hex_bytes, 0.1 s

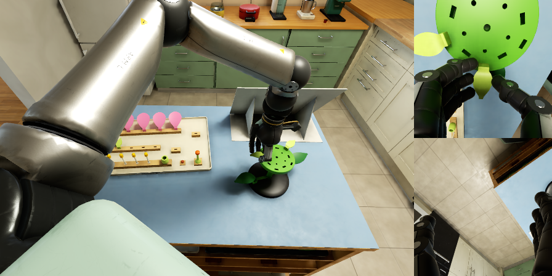R 539 235 53, 0 100 0, -83 0 55, 126, tips 0 -75 145, 23 74 147, 0 74 147, -23 74 147. L 176 539 417, -3 100 -1, 7 0 -100, 22, tips 0 20 144, 23 -16 146, 0 -20 147, -23 -17 146. Base. Head 34 48. Camera 716, 0 74 67, 100 0 0

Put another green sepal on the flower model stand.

8008008008008008000008008008008008008008008008008008008008007F9803800800800D1B80081B8018008008008007DA800800800800800800800800800
